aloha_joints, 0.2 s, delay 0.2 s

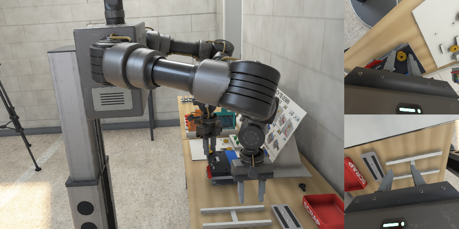R joints 86 40 -115 112 -65 -14 69, 440 -278 96, 1 0 -100, -100 -3 -1, 46. L joints 81 10 -114 117 -71 -20 149, 362 91 80, 0 0 -100, 73 69 0, 31. Torso joints 859. Base. Camera 232 -1069 637, -1 95 -32, 100 -1 -6
[1.409, 0.170, -1.992, 2.034, -1.234, -0.342, 2.595, 0.28, 1.493, 0.694, -2.003, 1.960, -1.137, -0.237, 1.200, 0.42, 0.859, 0.000, 0.000, 0.000]

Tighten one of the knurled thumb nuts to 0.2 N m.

[1.408, 0.171, -1.992, 2.033, -1.234, -0.341, 2.593, 0.00, 1.493, 0.695, -2.003, 1.959, -1.137, -0.237, 1.199, 0.42, 0.859, 0.000, 0.000, 0.000]
